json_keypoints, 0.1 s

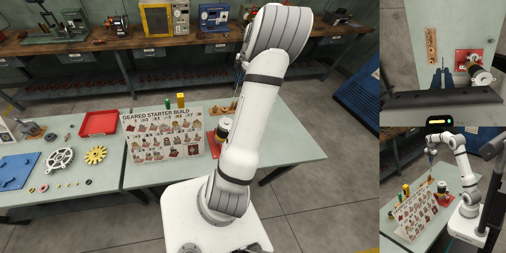R 558 -294 328, 1 -1 -100, -100 5 -1, 8. Base. Head -15 53. Camera -5 131 782, 58 -15 -80, -26 -97 0
{"arm": {"points": [557.0, -293.7, 448.1, 571.8, -295.1, 328.3, 544.2, -293.8, 328.0]}, "base": [0.0, 0.0, 0.000], "head": [-0.261, 0.926]}

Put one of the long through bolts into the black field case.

{"arm": {"points": [514.1, -254.2, 476.4, 524.7, -254.5, 356.5, 504.5, -253.1, 356.4]}, "head": [-0.259, 0.925]}
